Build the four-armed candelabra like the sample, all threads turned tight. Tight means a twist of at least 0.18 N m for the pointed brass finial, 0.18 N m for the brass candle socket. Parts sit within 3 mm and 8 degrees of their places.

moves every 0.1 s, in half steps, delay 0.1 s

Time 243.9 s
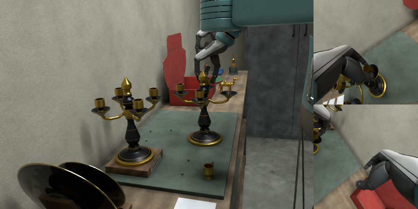C517 R547537527500600500400500499028t515517624i515576625m506544574e639489555 L538553475500600499598500482011t516472624i515435625m506457573e535498403

L502500499500610500500t500488497i502513497m500500497
L502500499500608500500m500500497e476500421
L501500497501604497500m500500497
L499500498501596497500t500489497m500500497
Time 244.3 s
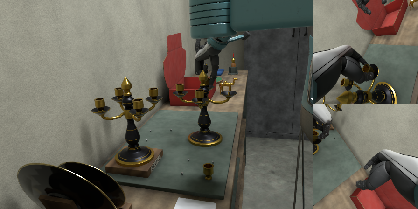C517 R547537527500600500400500499028t515517624i515576625m506544574e639489555 L538553475500600499548500412010t516471624i516435626m506457568e527500383

L500500500499592498500
L500500500500588500500i502514495m500500497
L498500501502588499500
L498500501499592498500
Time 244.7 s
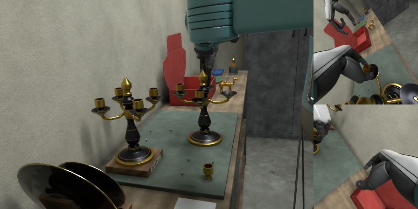C517 R547537527500600500400500499028t515517624i515576625m506544574e639489555 L538553475500600500483500401010t516471624i516436625m506457565e527504381

L500500500500596500500i502513496m500499499
L500500500500602500500
L499500498500606500500e536496598
L498500501500602500500
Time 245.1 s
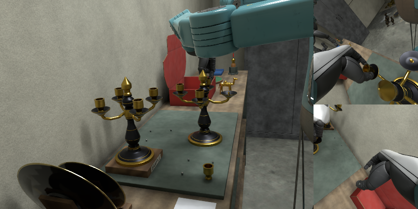C517 R547537527500600500400500499028t515517624i515576625m506544574e638489555 L538553475500600500422500437011t516471624i516436625m506456563e532508397

L498500501501592502500
L498500501501580502500
L498498501499552503500
L500498500499520503500
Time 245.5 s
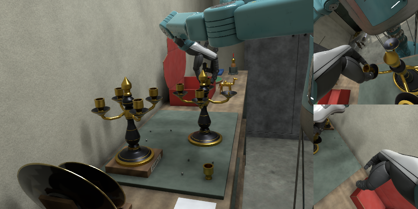C517 R547537527500600500400500499028t515517624i515576625m506544574e638489555 L538553475501600500401501490011t516471624i516436625m506456563e542505413

hold
hold
hold
hold
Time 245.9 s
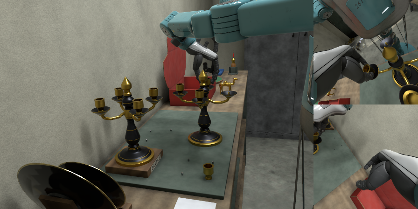C517 R547537527500600500400500499028t515517624i515576625m506544574e638489555 L538553475500600500400500499011t516472624i516436625m506456563e545504417

L497498499
L496498500
hold
L497498499
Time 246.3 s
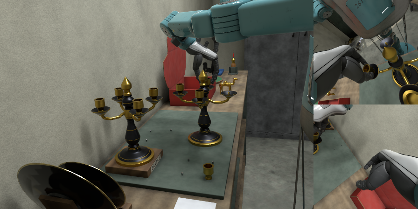C517 R547537527500600500400500499028t515517624i515576625m506544574e639489555 L538553475500600500400500499011t516471624i516436625m506456563e545504417

hold
hold
Lt500494498i501507498
L497498499500494500500t500499500i500501500
L496500500501466502500t500501500i500499500e460504451
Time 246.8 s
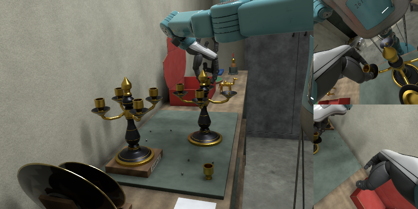C517 R547537527500600500400500499028t515517624i515576625m506544574e639489555 L538553475500600500400500499011t516471624i516435625m506456563e545504417

L498500501500436500500t500502500i500499500
L499500498500418500500t500503500i500499500
L499500498500404500500i500499500e443510391
L499500498502396499500
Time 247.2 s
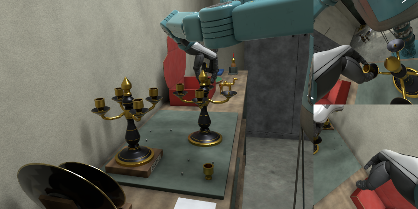C517 R547537527500600500400500499028t515517624i515576625m506544574e639489555 L538553475499600499412498453015t516474624i515432626m506456563e532506397

L501500497502398499500i500500499
L502500499502402499500e478466427
L501500502504410499500
L502500499503416497500
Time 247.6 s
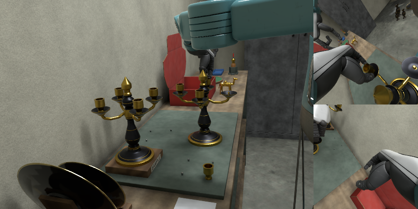C517 R547537527500600500400500499028t515517624i515576625m506544574e639489555 L537553475499600499466499406016t516475624i516431625m506456563e527500381

L502500499501418497500m500500501e498478488
L502500499499414498500m500501503e501502502
L501500502500408500500
L499500503500400500500m500500502
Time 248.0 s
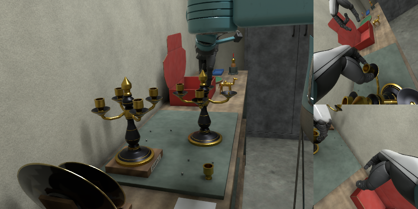C517 R547537527500600500400500499028t515517624i515576625m506544574e639489555 L538553475500600499527499404016t516475624i515431625m506456565e527498382

L499500503503394501500i500500501
L499498503503392501500m500500502
L500498500500390500500m500500504e535500590
L500500500498390501500t500501501m500500502
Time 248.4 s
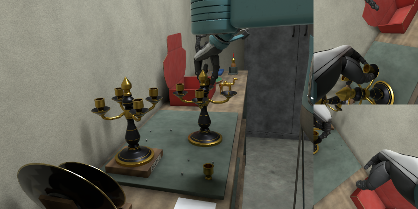C517 R547537527500600500400500499028t515517624i515576625m506544574e638489555 L538553475501600501586500449016t516475624i515431626m506457567e532498397

L500500500498394501500m500500502
L502502499500430500500m500500502
L502502499500472500500m500499503
Lm500500502
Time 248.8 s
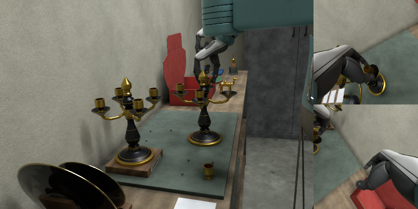C517 R547537527500600500400500499028t515517624i515576625m506544574e638488555 L538553475500600501600500508017t516476625i515431626m506457571e538501408

Lt499500500i499500500m500500502
Lm500500502
Lm500500502
hold
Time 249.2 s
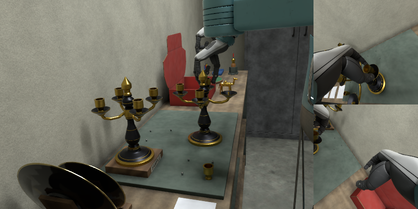C517 R547537527500600500400500499028t515517624i515576625m506544574e639488555 L538553475500600500600500508017t515476625i515431626m506457573e538501408

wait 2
Lt500493500i500507500
L501502502
Lt500493499i501508499
L500500500500510500500t501496499i501505499
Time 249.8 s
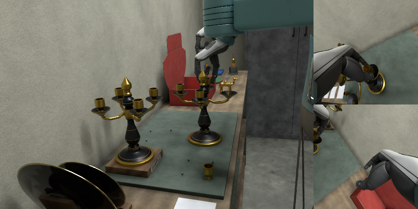C517 R547537527500600500400500499028t515517624i515576625m506544574e639488555 L538553475500600500600500508012t515472625i515435626m506457574e538501408

L498500501500546500500t501492497i501510497m500500499e479484467
L498500501500584500500t501487496i502514496m500500497
L500500500500604500500t501485496i502515496
L500500500500610500500i502514496m500500497e462492412
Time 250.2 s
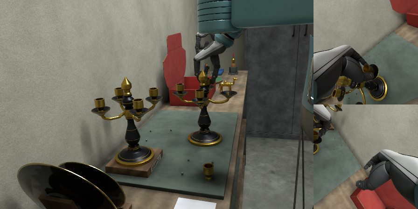C517 R547537527500600500400500499028t515517624i515576625m506544574e639489555 L538553475500600500591500458010t515472624i515436626m507457572e532498397

L500500500500610500500m500500497
L502500499499608498500m500500497
L501500497499600498500e487494443
L499500498502592499500m500500497
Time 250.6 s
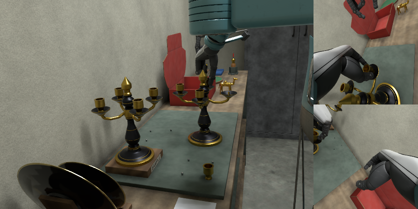C517 R547537527500600500400500499028t515517624i515576625m506544574e639489555 L538553475500600499543499410010t515471624i515436626m507456569e527498385

L500500500502588499500
L500500500499586498500i503515495m500500497
L498500501499584498500
L498500501500590500500m500500497
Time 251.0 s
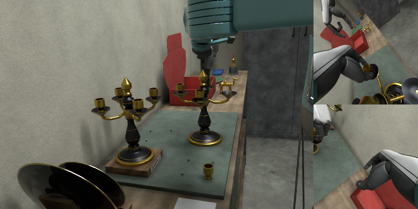C517 R547537527500600500400500499028t515517624i515576625m506544574e639489555 L538553475500600499480499402010t516471624i515436626m507456565e527499380

L499500498500600500500
L500500500500606500500
L500500500500608500500m500499499e539498601
L500500500500600500500
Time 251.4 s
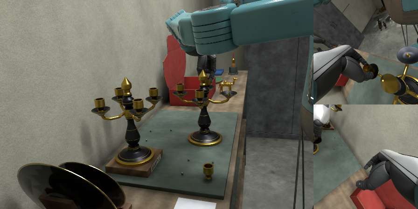C517 R547537527500600500400500499028t515517624i515576625m506544574e638489555 L538553475500600500415500448010t516471624i516435626m507456563e532506398

L498500501501588502500
L497500499501574502500
L499498498499546503500
L499498498499518503500
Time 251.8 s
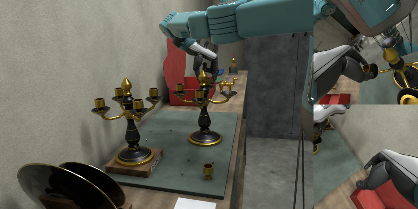C517 R547537527500600500400500499028t515517624i515576625m506544574e638489555 L538553475501600500400501497010t516471625i516436626m507455562e544504416

hold
hold
Lt501490497i501512497
Lt500497499i500504499
L498498501500498500500t500501500i500499500
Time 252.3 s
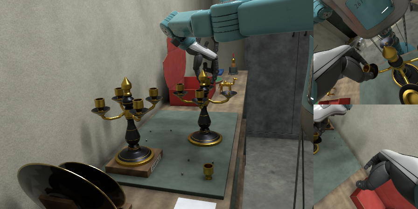C517 R547537527500600500400500499028t515517624i515576625m506544574e639489555 L538553475500600500400500499011t515471624i515435626m507455562e545504417

Lt500501500
L500500500500498500500t501502500i501499500
L499496498t500503500i500499500
L499478492t500505500i500495500m500500502
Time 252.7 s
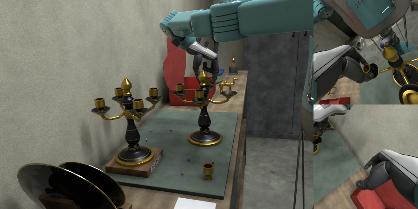C517 R547537527500600500400500499028t515517624i515576625m506544574e639489555 L538552475500600500400500498015t515474624i516433626m507455562e544503416

L499458485500498500500t500509500i500489499m500501506e476472471
L499436475500484500500i500491499m500502507e456456442
L501424463500470500500i500496500m500501507e444454416
L502428444500464500500m499500506
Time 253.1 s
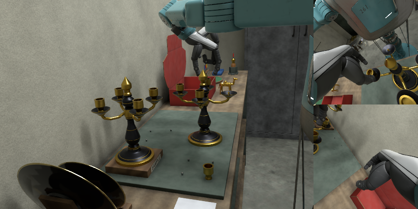C517 R547537527500600500400500499028t515517624i515576625m506544574e639489555 L538542471499600500400499490026t515481625i516423625m507457569e539498410

L500442427499462498500
L499472415499462498500
L499504408499462498500
L496528407501462497500
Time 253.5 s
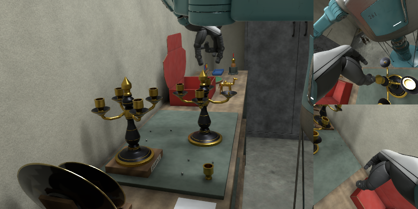C517 R547537527500600500400500499028t515517624i515576625m506544574e639489555 L538533456499600500407499463027t515482624i516424626m506457574e528493385

L495540410501462497500m500500501
L492548413500462500500
L488550414500464500500e514518385
L485552416499464498500e523516388
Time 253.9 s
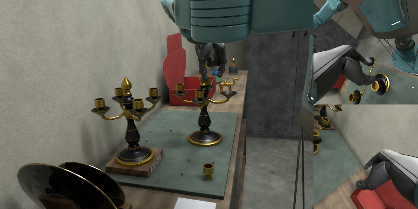C517 R547537527500600500400500499028t515517624i515576625m506544574e639489555 L536543434499600500423500436027t515483624i516424626m506457574e527499352

L482552419499462498500e530518400
L480554420500462500500e538520404
L478556421500464500500e543518411
L477560423498464501500
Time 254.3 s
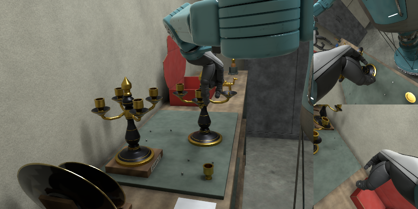C517 R547537527500600500400500499028t515517624i515576625m506544574e639489555 L532555417500600500444500417027t515483624i516424626m506457574e534503330

L477562430498462501500
L480566437500464500500
L482568447500466500500
L487568460500468500500
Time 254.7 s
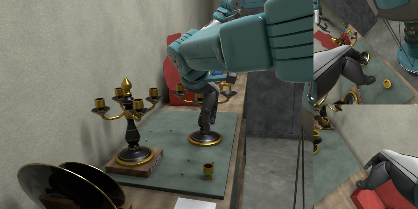C517 R547537527500600500400500499028t515517624i515576625m506544574e639489555 L527569403500600500468500405027t515483624i516424626m506457574e544507317

L491564471500472500500
L493556481500482500500
L496548489500488500500
L499538496
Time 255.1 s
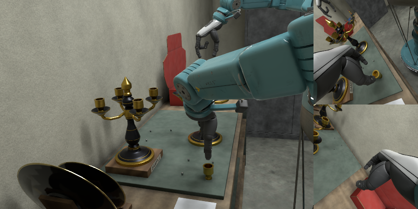C517 R547537527500600500400500499028t515517624i515576625m506544574e639489555 L526581399500600500483500401027t515483624i516424626m506457574e547511314

L499528498
L500516500
hold
hold
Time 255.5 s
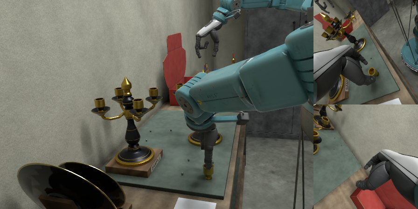C517 R547537527500600500400500499028t515517624i515576625m506544574e639489555 L525585399500600500484500401027t515483624i516424626m506457574e547512315

hold
L498512501
L494524500e493504509
L496530500
L498526501
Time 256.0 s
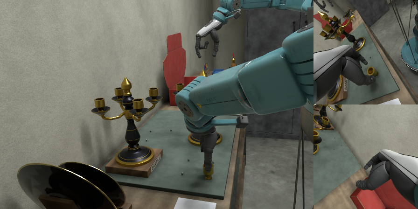C517 R547537527500600500400500499028t515517624i515576625m506544574e639489555 L525587399500600500484500401027t515483624i516424626m506457574e547513315

L500524500
L500516500
L500508500
hold
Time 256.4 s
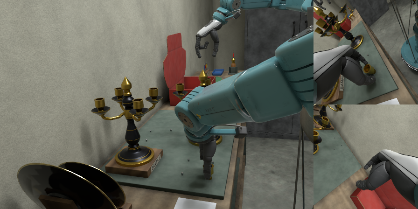C517 R547537527500600500400500499028t515517624i515576625m506544574e639489555 L525592399500600500484500401027t515483624i516424626m506457574e546515317

hold
Lt500497500i500504500
Lt500495500i500506500
Lt500495500i500506500
Lt500495500i500506500
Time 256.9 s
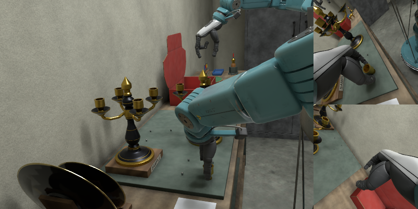C517 R547537527500600500400500499028t515517624i515576625m506544574e639489555 L525593399500600500484500401024t515480625i516427626m506457574e546515317

Lt499496500i499507500
Lt499496500i499507500
Lt500495500i500507500
Lt501495500i501508500
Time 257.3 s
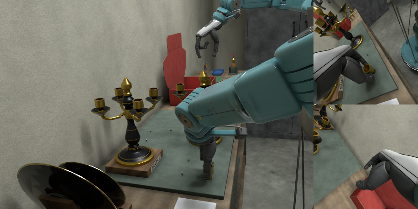C517 R547537527500600500400500499028t515517624i515576625m506544574e639489555 L525593399500600500484500401014t515475625i515435626m506457574e546515317

Lt500499500i500505499
Lt501492498i502511497m500500498
Lt501485496i502517494m500500497
Lt502480494i504520492m500500497
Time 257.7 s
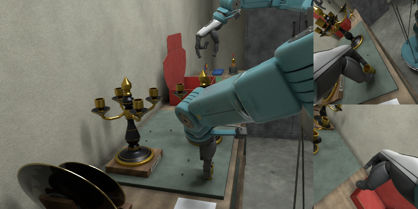C517 R547537527500600500400500499028t515517624i515576625m506544574e639489555 L525592399500600500484500401012t515474625i515437626m506457574e546515317

Lm500500497
Lm500500497
L502496499i502519493m500500497
L502478499498498501500m500500497
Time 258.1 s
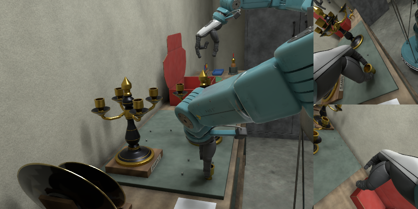C517 R547537527500600500400500499028t515517624i515576625m506544574e639489555 L525592399500600500484500401010t515472624i517438626m506456570e546515317

L500454500500494500500
L501432502500480500500t502485495i501517494m500500497
L505420507500468500500t502491498i500511497m500500497
L508414516500462500500t502488497i501513496
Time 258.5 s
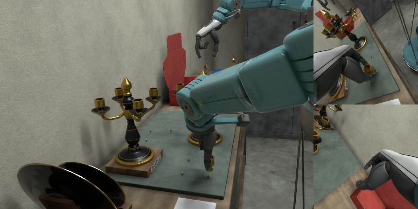C517 R547537527500600500400500499028t515517624i515576625m506544574e639489555 L525582399500600500494500400011t515473624i516438626m506456566e549510313

L513418523500462500500t501486496i502514495m500499498
L519424533500462500500t501484495i503516494m500499498
L525432544499460498500t501482495i503518494e480480516
L532444556499460498500t501481495
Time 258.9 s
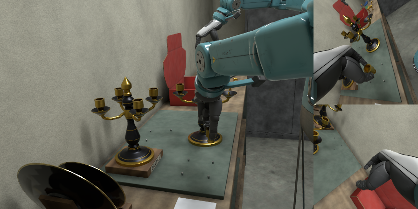C517 R547537527500600500400500499028t515517624i515576625m506544574e639489555 L528565405499600499522500402011t516473624i516438625m506455563e548505313

L535454564502460499500
L537460569502460499500i502519493
L537462569501462497500
L536464572502462499500
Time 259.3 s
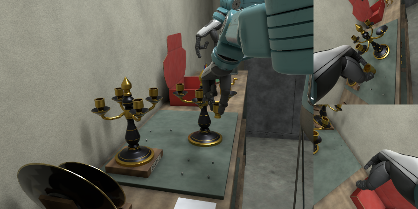C517 R547537527500600500400500499028t515517624i515576625m506544574e638489555 L536555418500600499548500413011t516472624i515438626m506455563e537505327

L536466572500460500500e440488624
L534468572500460500500e450482637
L533468573500462500500e464482640
L531472569500464500500e479484635
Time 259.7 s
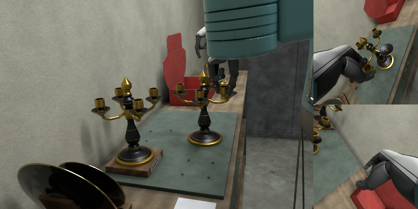C517 R547537527500600500400500499028t515517624i515576625m506544574e638489555 L543549432500600500569500427011t516472624i515438626m506455563e528503347

L528476562500466500500e494484622
L525484553500472500500e503484602
L520488546500478500500e504478578
L516498535500488500500e506476554
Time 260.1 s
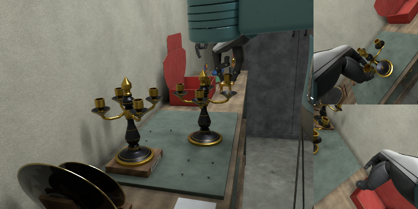C517 R547537527500600500400500499028t515517624i515576625m506544574e638489555 L549543446500600500585500448011t516472624i515438626m506455563e526498377

L509504524e506482532
L504506511502498499500e502490512
Lt499488497i502514496e501498502
L500500500500500500500t499493498i502509497
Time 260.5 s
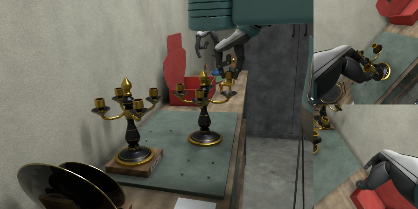C517 R547537527500600500400500499028t515517624i515576625m506544574e638489555 L551544451500600500587500452011t516472624i515438626m506455563e527496381

Lt499492498
L500502500t500492498
L499510498503500501500
L499518496505500502500
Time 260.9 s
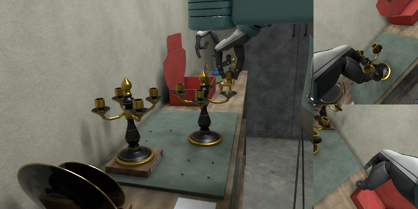C517 R547537527500600500400500499028t515517624i515576625m506544574e639489555 L551544451500600500587500451012t515474624i516438625m506455563e527496381

L499520496506500504500
L499520496
L499516498
L500512500
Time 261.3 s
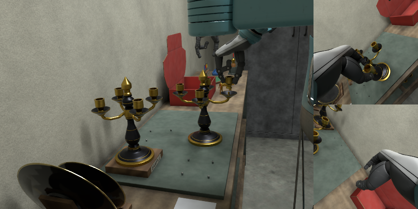C517 R547537527500600500400500499028t515517624i515576625m506544574e639489555 L550548450498600503587503451012t515474624i516438625m506455563e526499380

hold
hold
hold
L500500500
L501502502t502491498i501508498
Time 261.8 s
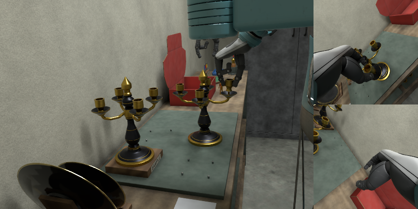C517 R547537527500600500400500499028t515517624i515576625m506544574e639489555 L550550450498600503587503451012t515474624i516438625m506455563e526500380

hold
L500504500
L500506500
L500508500
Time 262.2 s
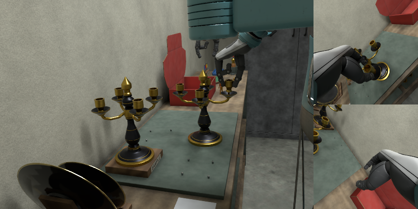C517 R547537527500600500400500499028t515517624i515576625m506544574e639489555 L550551450498600503587503451012t516473624i516438626m506455563e526500380

L500506500
L500506500
L500506500
L500504500
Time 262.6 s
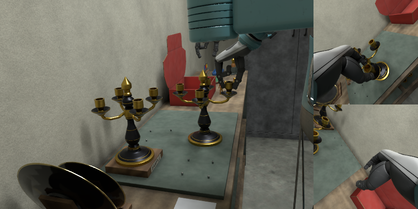C517 R547537527500600500400500499028t515517624i515576625m506544574e639489555 L550552450498600503587503451012t516473624i516438626m506455563e526501380

L500504500
L500504500
Lt501491498i501511497
Lt501489497i502513496
L500500500t501487497i502515495
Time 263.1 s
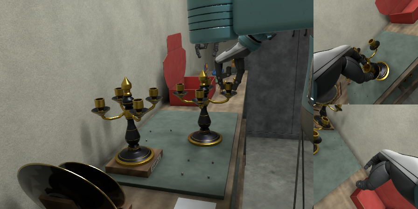C517 R547537527500600500400500499028t515517624i515576625m506544574e638489555 L550552450498600503587503451011t515472624i516437626m506455563e526501380

hold
Li502515495
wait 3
L501500502497500499500t501493499i501509498
L501500502495508498500t501494499
L501500502495542498500i501508498
L499500503497580499500
